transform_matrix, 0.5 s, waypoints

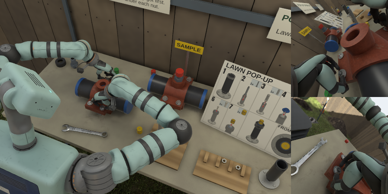R 438 -43 78, 0 0 -100, 0 100 0, 14, tips 14 21 91, 14 58 91, 5 37 62. L 597 19 78, 0 0 -100, -39 92 0, 14, tips 14 -21 91, 14 -58 92, 5 -36 62. Base. Camera -142 -499 1018, 58 25 -77, 39 -92 -1
right matrix: -1.000 0.002 -0.001 0.438 0.002 1.000 0.004 -0.043 0.001 0.004 -1.000 0.078; gripper: 0.014; thumb: 0.014 0.021 0.091; index: 0.014 0.058 0.091; middle: 0.005 0.037 0.062
left matrix: -0.920 -0.392 -0.002 0.597 -0.392 0.920 -0.004 0.019 0.003 -0.003 -1.000 0.078; gripper: 0.014; thumb: 0.014 -0.021 0.091; index: 0.014 -0.058 0.092; middle: 0.005 -0.036 0.062
base: 0.000 0.000 0.000

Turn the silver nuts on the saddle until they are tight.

right matrix: -0.950 -0.313 -0.002 0.438 -0.313 0.950 -0.003 -0.042 0.003 -0.002 -1.000 0.078; gripper: 0.015; index: 0.013 0.059 0.092
left matrix: -0.921 -0.390 -0.002 0.597 -0.390 0.921 -0.003 0.019 0.003 -0.002 -1.000 0.078; thumb: 0.014 -0.021 0.090
